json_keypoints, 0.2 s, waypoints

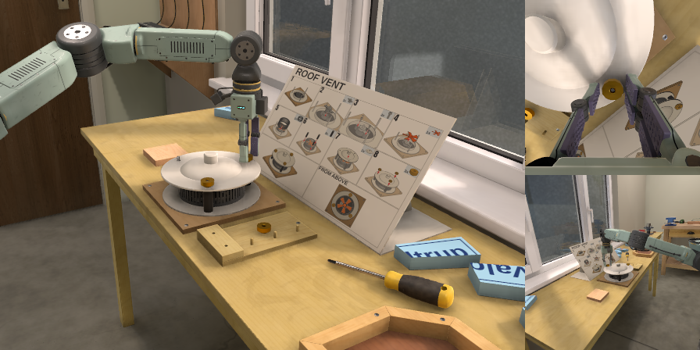R 842 -23 101, 0 0 -100, 71 70 0, 36. Base. Camera 264 -1075 568, 47 79 -40, 86 -50 1
{"arm": {"points": [841.9, -23.5, 221.3, 821.7, -43.2, 101.3, 861.6, -3.8, 101.2]}, "base": [0.0, 0.0, 0.000]}

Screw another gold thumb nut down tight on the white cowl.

{"arm": {"points": [842.4, -24.5, 221.2, 822.5, -44.2, 101.2, 862.0, -4.4, 101.2]}, "base": [0.0, -0.1, 0.000]}
